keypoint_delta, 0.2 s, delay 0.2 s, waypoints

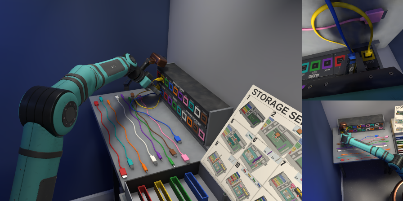R 40 581 1153, 66 71 25, -36 0 93, 19. Camera 641, 1 48 88, 100 -2 0

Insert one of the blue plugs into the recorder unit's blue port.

R509502503495498520507498486
